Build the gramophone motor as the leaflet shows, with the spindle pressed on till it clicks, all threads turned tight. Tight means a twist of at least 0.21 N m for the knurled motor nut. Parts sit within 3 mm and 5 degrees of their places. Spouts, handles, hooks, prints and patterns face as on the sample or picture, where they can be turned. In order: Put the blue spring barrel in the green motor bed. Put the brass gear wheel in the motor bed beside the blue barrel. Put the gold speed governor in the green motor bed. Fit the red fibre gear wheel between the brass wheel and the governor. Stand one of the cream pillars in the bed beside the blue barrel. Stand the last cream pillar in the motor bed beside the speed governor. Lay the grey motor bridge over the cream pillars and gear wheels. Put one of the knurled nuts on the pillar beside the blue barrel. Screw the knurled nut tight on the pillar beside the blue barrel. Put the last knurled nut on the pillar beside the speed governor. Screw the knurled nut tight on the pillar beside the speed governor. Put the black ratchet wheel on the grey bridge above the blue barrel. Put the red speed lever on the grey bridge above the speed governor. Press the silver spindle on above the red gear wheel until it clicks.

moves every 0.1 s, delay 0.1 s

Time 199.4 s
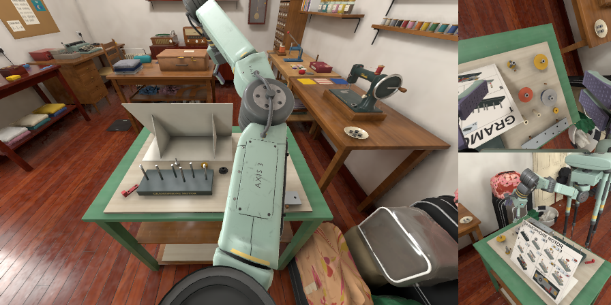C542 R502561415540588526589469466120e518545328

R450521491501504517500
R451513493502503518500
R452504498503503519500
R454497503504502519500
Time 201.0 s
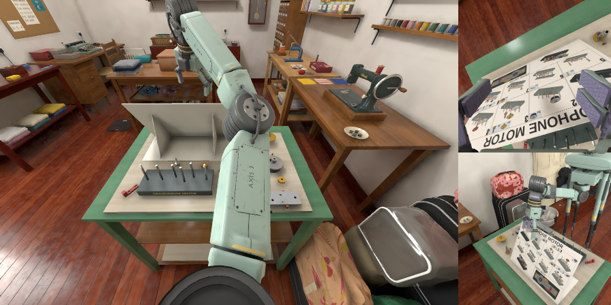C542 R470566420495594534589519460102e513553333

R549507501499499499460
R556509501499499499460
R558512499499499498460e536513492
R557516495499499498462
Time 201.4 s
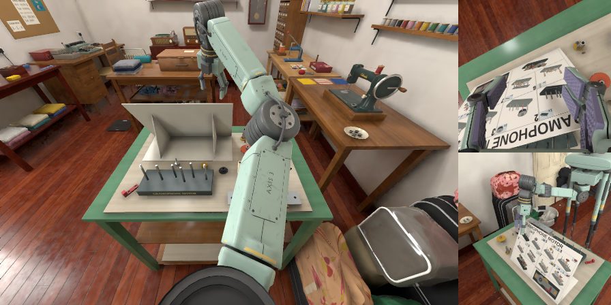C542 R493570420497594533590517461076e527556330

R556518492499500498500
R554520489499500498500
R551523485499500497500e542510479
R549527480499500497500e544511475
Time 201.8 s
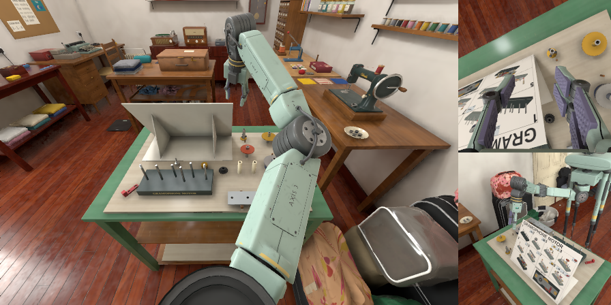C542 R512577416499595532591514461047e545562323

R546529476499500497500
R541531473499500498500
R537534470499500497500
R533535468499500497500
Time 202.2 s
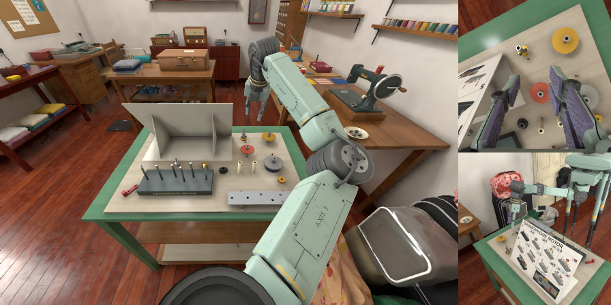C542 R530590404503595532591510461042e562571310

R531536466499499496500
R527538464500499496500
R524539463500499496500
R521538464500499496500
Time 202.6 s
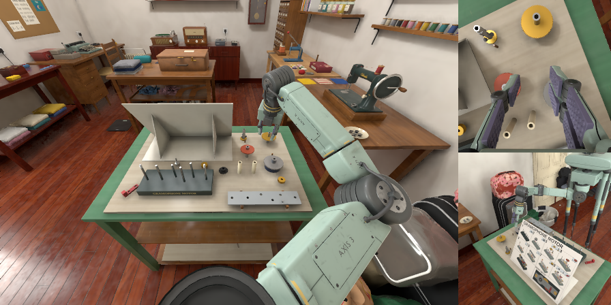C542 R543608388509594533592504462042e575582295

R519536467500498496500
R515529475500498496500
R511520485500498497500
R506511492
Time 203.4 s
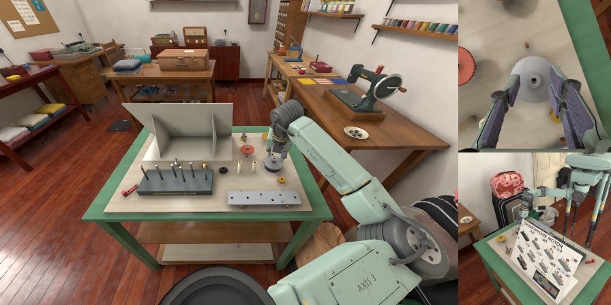C542 R549619378513593534594500465042e581590281

R500507500
R499513500
R499514500
R499510500
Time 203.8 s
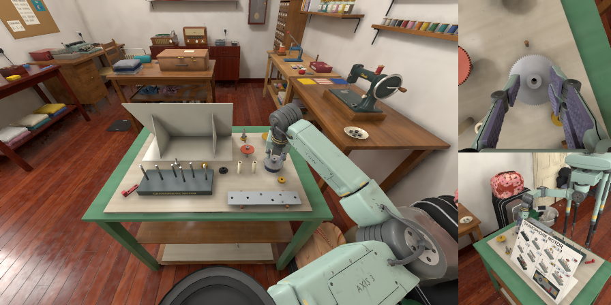C542 R548623378513593533594500465042e581592281

R500506500
Re499505501
hold
R500500500500500500475
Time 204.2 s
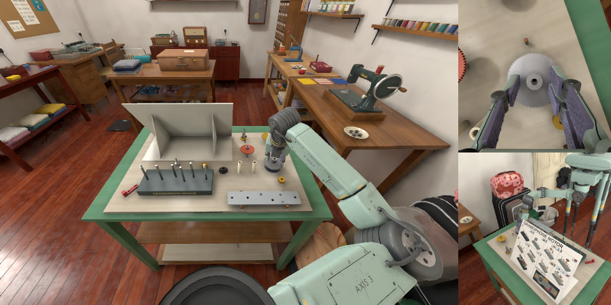C542 R548625378513593534594500465042e581594281

hold
hold
hold
hold
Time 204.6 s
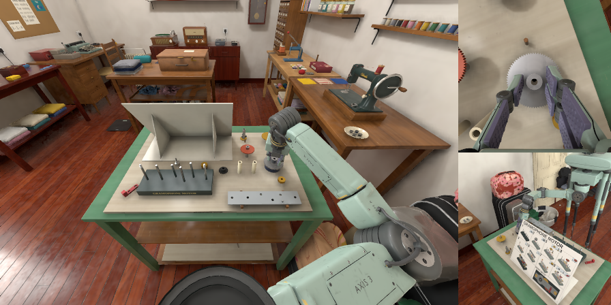C542 R548625378513593534594500465021e581594281

hold
hold
R500500501
R500499501
R500493501
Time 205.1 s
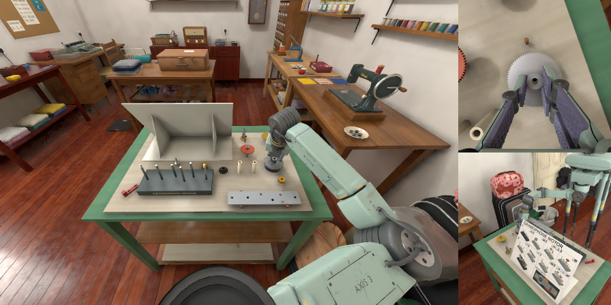C542 R548625378512593533594500465020e581594281

R500486500
R500481500
R500480499
R500487500
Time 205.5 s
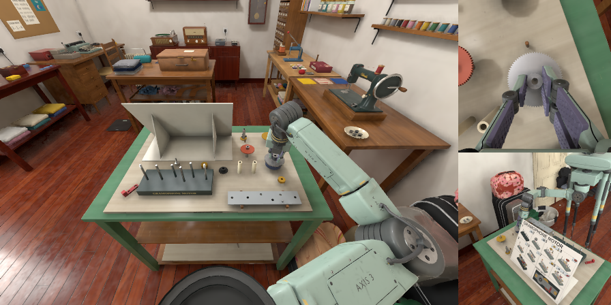C542 R548619378513593533594500465020e581590282

hold
R500498500
hold
hold
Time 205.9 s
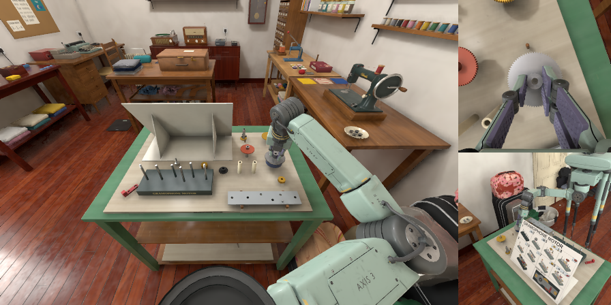C542 R548618378513593533594500465020e581590282

hold
R494491498500499500500
R487482496500498500500
R476473492499495500500
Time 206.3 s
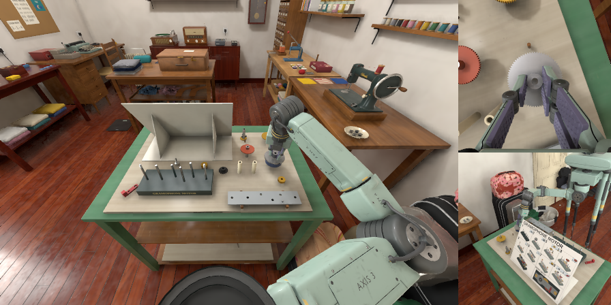C542 R546614377512593533594500466020e581588283

R468469489498493500500
R458469487497490500500e496466509
R454473486497487500500e495458507
R450476486497486501500e493461508
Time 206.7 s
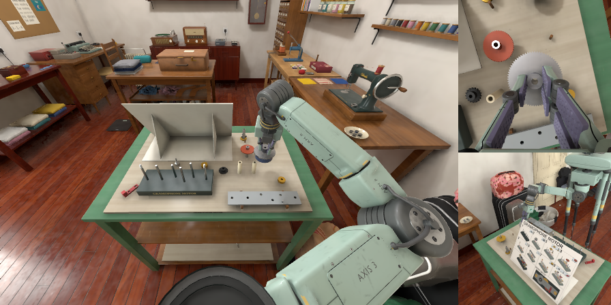C542 R530603372508595531598499479020e579576287

R448480486497486501500e489474515
R446482488498485501500
R447484489498485501500
R445486490499485502500
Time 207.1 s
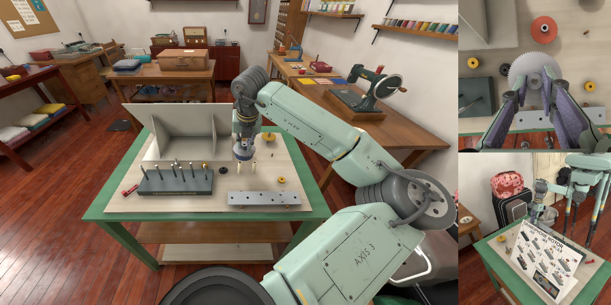C542 R506595367499596528600500502020e573567295

R446488490499485502500
R445489490500485502500
R446490491500485502500
R445492491500485502500
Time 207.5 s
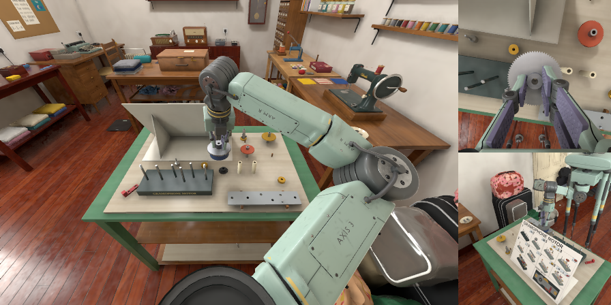C542 R486592363492596527598502521020e565563305

R445492492501485501500
R446494491501486501500e471497527
R445495491502486502500
R446498490502485502500
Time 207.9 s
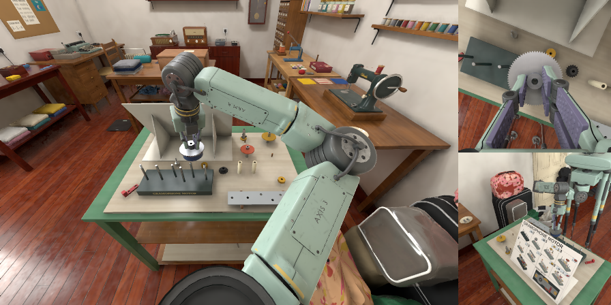C542 R460589359484595526590503544020e553561317

R446499489503485501500
R448503489503486501500
R453507489503487501500
R466510491502490500500
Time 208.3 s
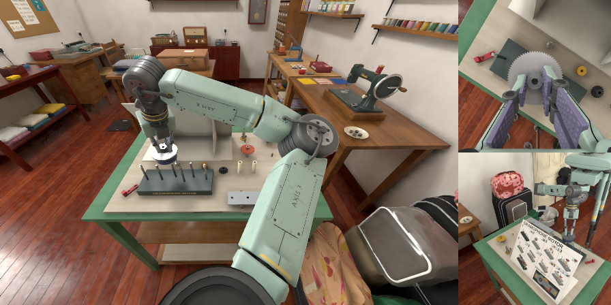C542 R441591355479594526581502559020e539560325

R479511494502494500500
R491507498
hold
R501499500
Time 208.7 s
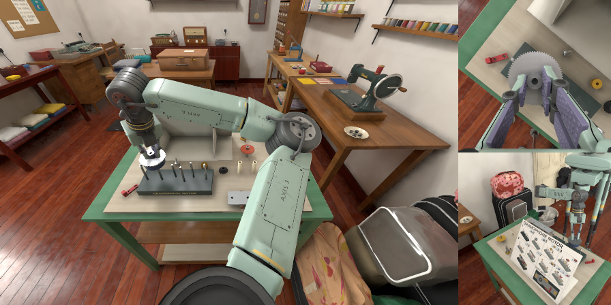C542 R435595354478594526577501563020e536561327

hold
hold
R501502500499500500500
R502506500
R501508500499500500500
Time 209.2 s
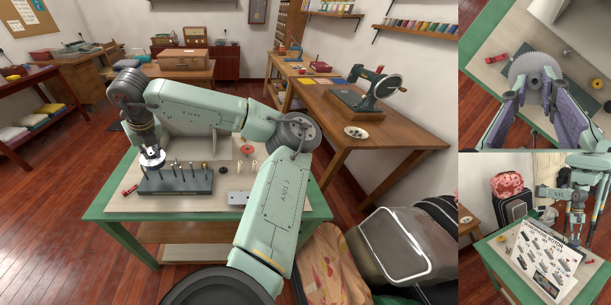C542 R435596354478594525577502563020e536562328

R501506500
hold
R500500500
hold
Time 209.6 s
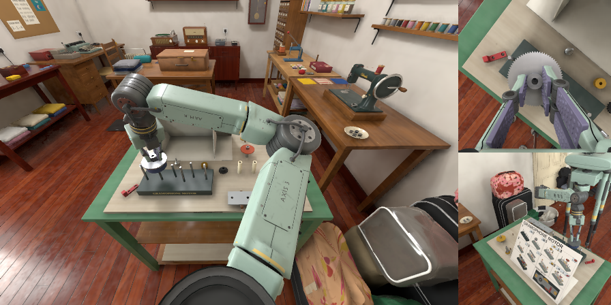C542 R436598354478594524577502563020e536563328

hold
R500508500
R500519500
R500528500
R501528500e503518502
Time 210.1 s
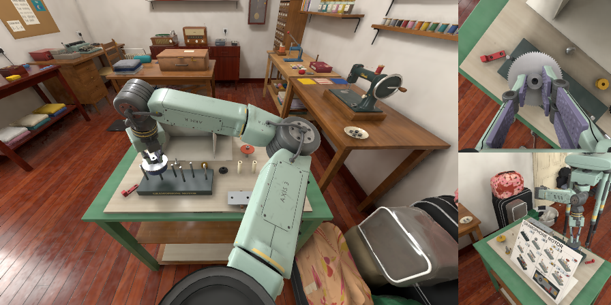C542 R436605354478594524577502563020e537566328

R501528500
R501526500
R501518500
R500511500
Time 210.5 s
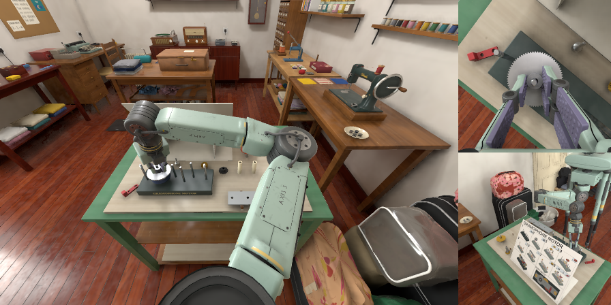C542 R436615354478594524577502563020e538572329

R500504500
hold
hold
R501500500500500500511
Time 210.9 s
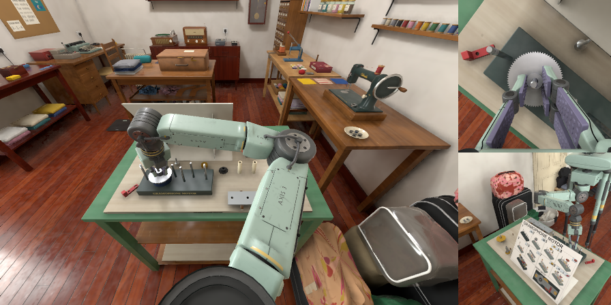C542 R436617354478594524577502563020e538573329

hold
hold
hold
hold
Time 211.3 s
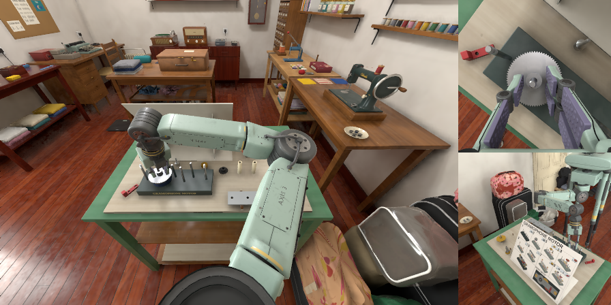C542 R436617354478594524577502563031e538573329

hold
R500490500
R500479500500500499503
R500468500
R501463500500500500500
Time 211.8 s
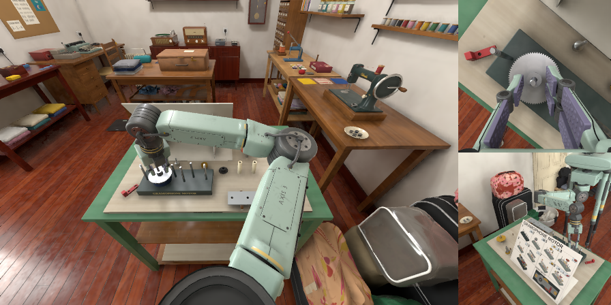C542 R436610354478595525577501563034e537569329

R509467503500502500500
R521474508500504500500
R535481514501506500500
R546485518501508500500
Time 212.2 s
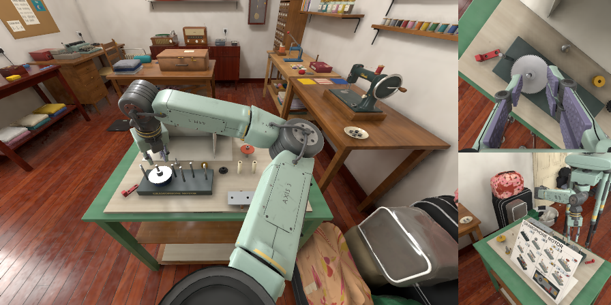C542 R442599356479594525580501560034e542564325

R552490520501510499500
R553493520501510499500e531503478
R554495522502510499500e531506477
R554497522502511499500e527506478
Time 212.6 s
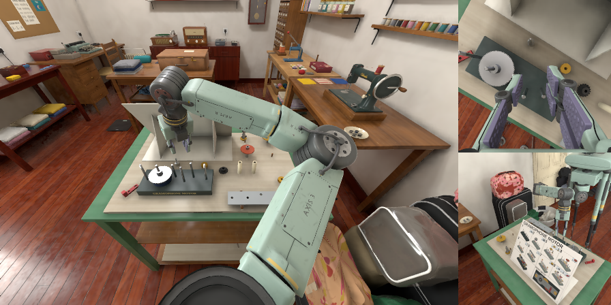C542 R466595366484594530588500548034e556565315

R553500522501511499500
R553502522501511499500
R552503523501512499500
R551504525501512499500
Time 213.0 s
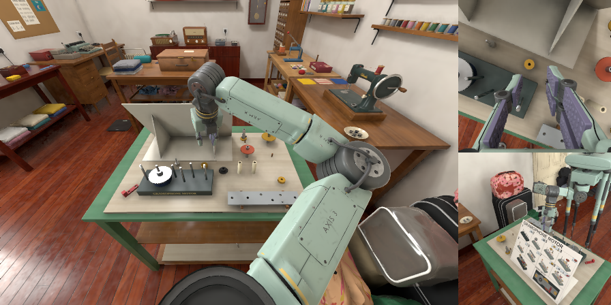C542 R485595374489594534594498535034e565567306

R550505526501512499500
R550507527501513499500
R550508528501514500500
R549509529501514500500
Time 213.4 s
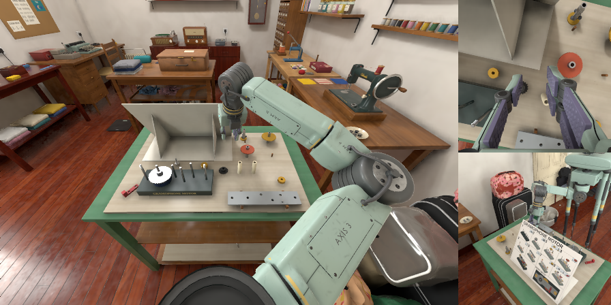C542 R506598385496593536598498517034e569569301

R547511530501514500500
R546512532501514500500e500509502
R544513533501514500500
R541514534501514500500
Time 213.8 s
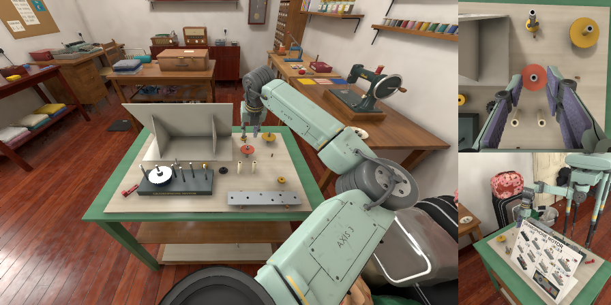C542 R529603399503593536600499495034e570572302

R539515535501514500500
R538517536501514500500
R534519537501514500500
R530521535501513500500
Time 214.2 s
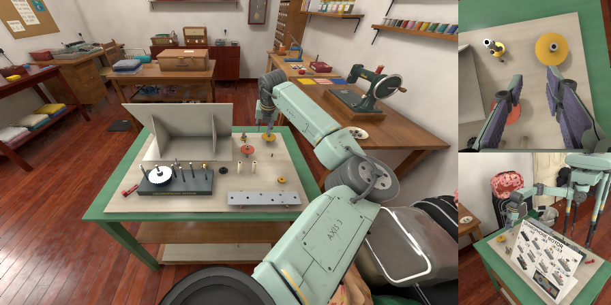C542 R545610414510593535597499475034e565574308

R521519527501510500500
R514515517501506499500
R506508509
hold
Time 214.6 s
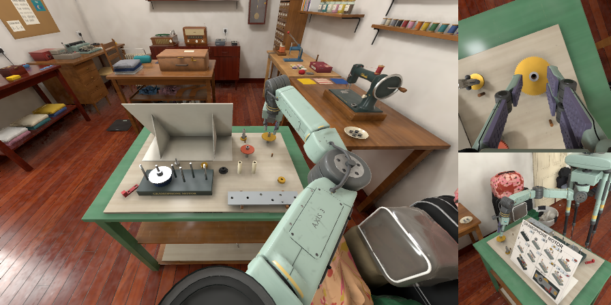C542 R552616422514593534594499465034e560576313

R499500501501500500500
R499500500
R499501500
R498508500501501501500
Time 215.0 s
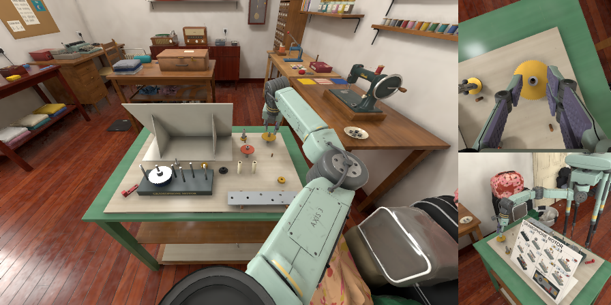C542 R551616422514593535594499465034e560576313

R497514501
R498516501
R498512501
R499507500
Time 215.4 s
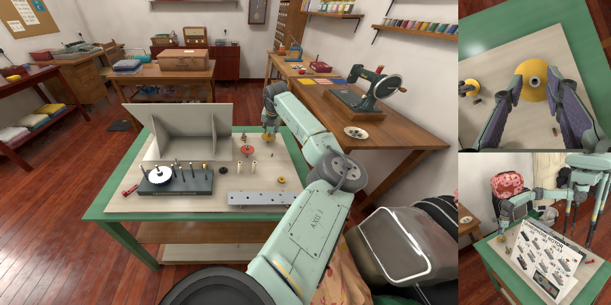C542 R551622422513593535593500464034e561579313

hold
hold
R500500500500500500476
hold
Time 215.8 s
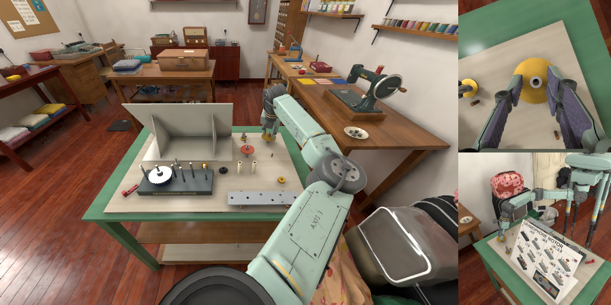C542 R550623422513593536593500464033e561580313

hold
hold
hold
hold
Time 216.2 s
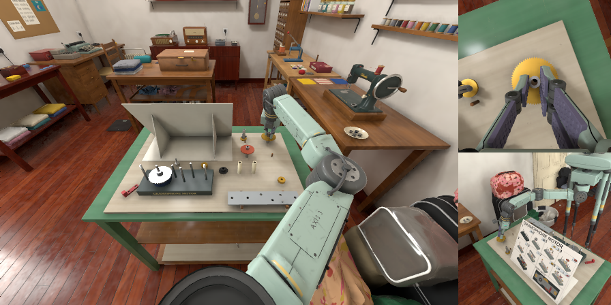C542 R551623422513593536593500464015e561580313

R500499500
R500493500500500500495
R500486500
R500481500
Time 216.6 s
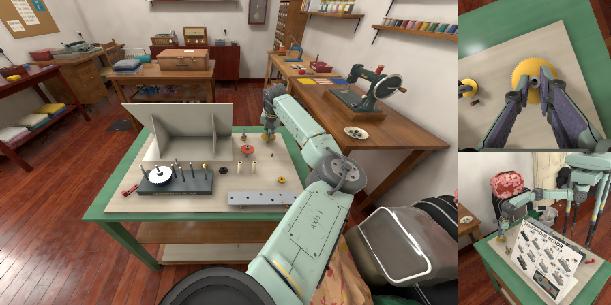C542 R551621422513593535593500464014e561578313

R500483500
R500489500
hold
hold
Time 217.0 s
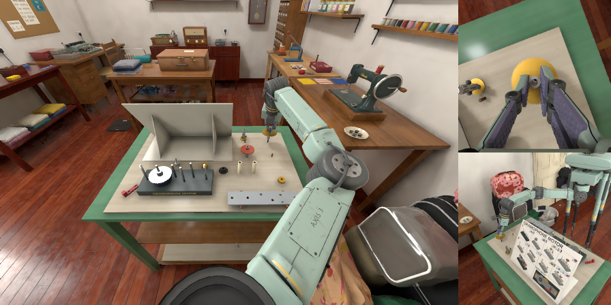C542 R550616422513593536593500464014e560576313

R494494494500499500500
R486488487500497500500
R476482476499493500500
R471481468498490500500
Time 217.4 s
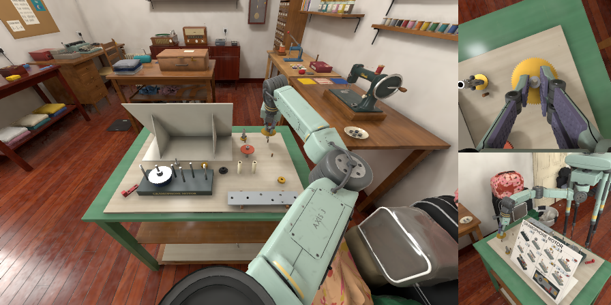C542 R545612417512593536595500469014e563574310

R465479462498488500500
R462480461498486500500
R460483462498485500500
R459485462498485501500e508498489
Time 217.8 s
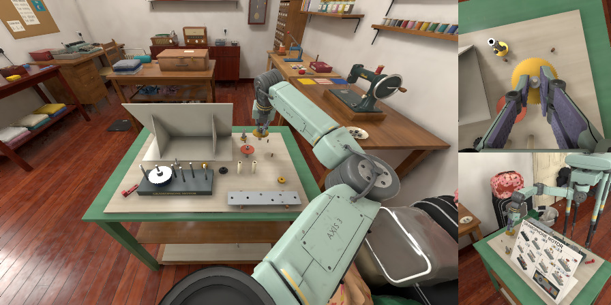C542 R530604402506593536599499487014e568571303

R457485463498485501500e505500493
R456486465498485501500
R454488467499485501500
R453489469499486501500
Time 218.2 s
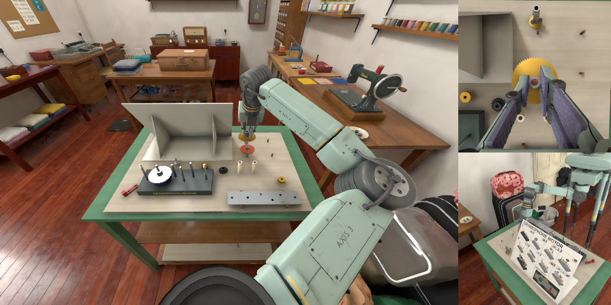C542 R512598387497594535600500508014e570570301

R451489470499486501500
R450489471499486501500
R449490472500485501500
R449491474500485501500
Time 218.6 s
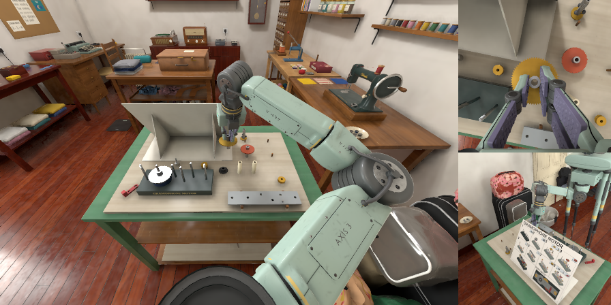C542 R494595376491594533597500525014e567567304

R449493476500486501500
R447493477500486501500e479497522
R447494479501486501500
R446497479501486501500
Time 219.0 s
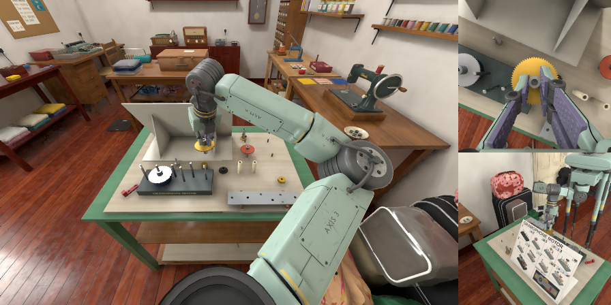C542 R470592365483594531588501547014e558566313

R448500482501486501500
R452504484501487501500
R464509488501490501500
R479511493501494501500
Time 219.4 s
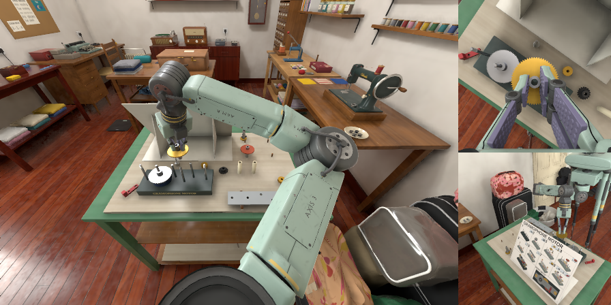C542 R451593358477593529579501562014e549564321

R491507497
R497502499
hold
hold
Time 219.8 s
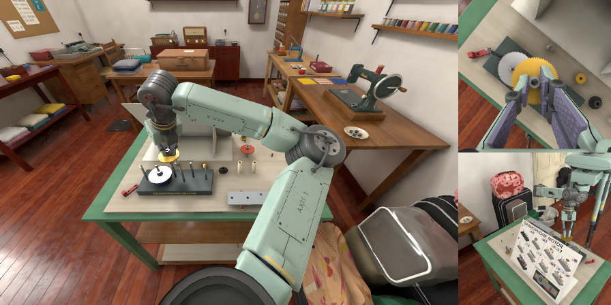C542 R448595358475593528577501564014e547565322

R501503500499500500500
R502506500498500501500
R501507500
R501505500
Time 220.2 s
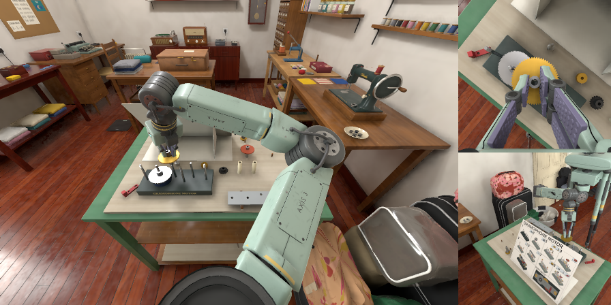C542 R448597358475593527577503564014e548567322

R500504500
R500503500
R500502500
hold
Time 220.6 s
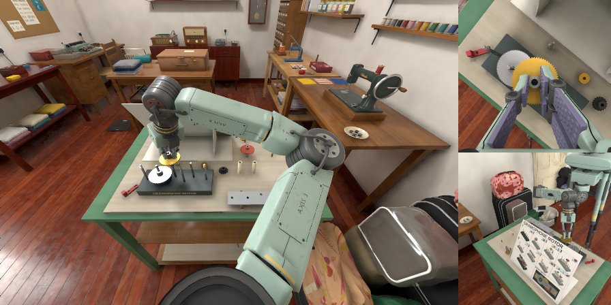C542 R448599358475593527577503564014e548568322

hold
R501508500
R501517500
R500524499
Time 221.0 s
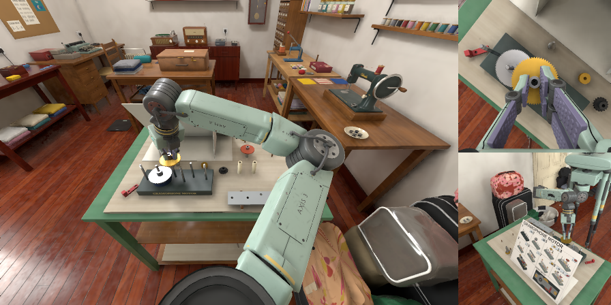C542 R448603358475593527577503564014e549569322

R500526500
R500525500
R500521500
R500515500
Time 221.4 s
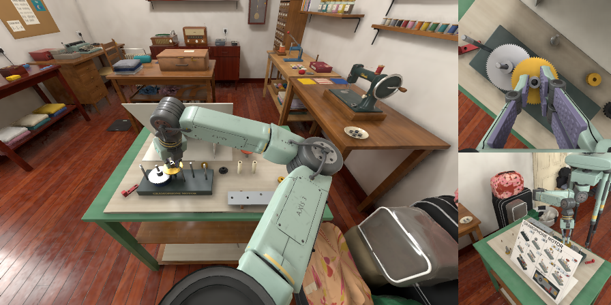C542 R448614358475593527577503564014e550574322

R501509500
R501504500
hold
hold
R500501500500500500510
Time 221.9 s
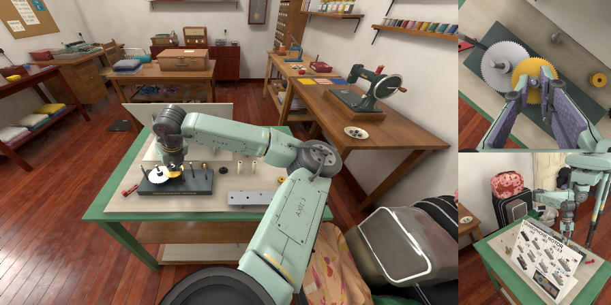C542 R448615358474593527577503564014e550576322

hold
hold
hold
hold
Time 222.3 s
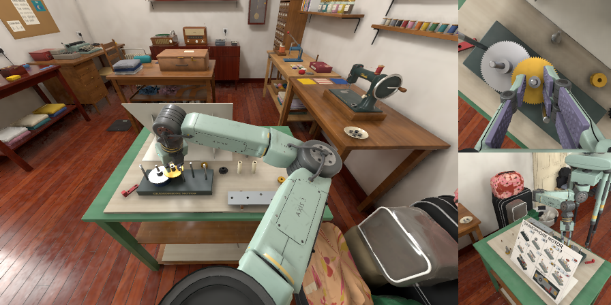C542 R448615358474593527577503564024e550576322

hold
R500491500
R500481500500500500509e497492501
R500472500e497489501
R501471501e496488501
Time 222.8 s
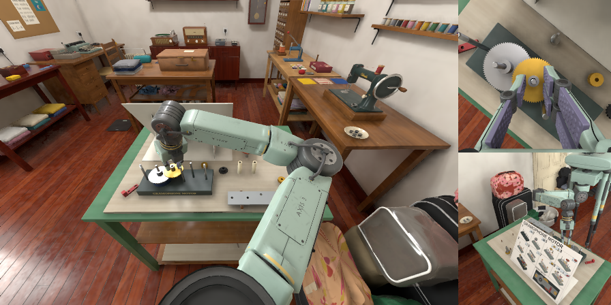C542 R448610358474593527577503564026e550573322

R505475508501501499500
R511483515502502499500
R525490521503502498500
R539495523504503498500
